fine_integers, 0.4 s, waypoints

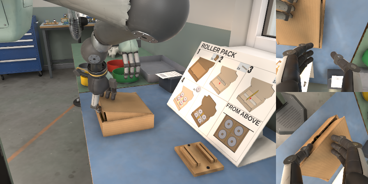R 322 -6 887, 11 43 -90, 58 70 41, 50, tips 0 -35 145, 23 33 146, 0 33 146, -23 33 146. L 456 118 946, 0 -6 -100, 0 100 -6, 48, tips 0 34 145, 23 -32 147, 0 -32 147, -23 -32 146. Base. Camera 224 -747 1234, 27 88 -39, 95 -30 -1
32234,-634,88650,-9678,-28730,-7065,5034,0,-3486,14509,2303,3301,14623,0,3318,14635,-2303,3330,14645,45573,11824,94649,68,31362,-941,4801,0,3370,14494,2303,-3193,14686,0,-3201,14664,-2303,-3210,14630,0,0,0

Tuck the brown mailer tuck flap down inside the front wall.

30607,-828,87444,-11617,-29113,-7345,5161,0,-3541,14482,2303,3389,14627,0,3398,14639,-2303,3410,14653,45593,11824,94651,68,31361,-940,4705,0,3430,14531,2303,-3162,14639,0,-3169,14668,-2303,-3176,14706,-5,7,1
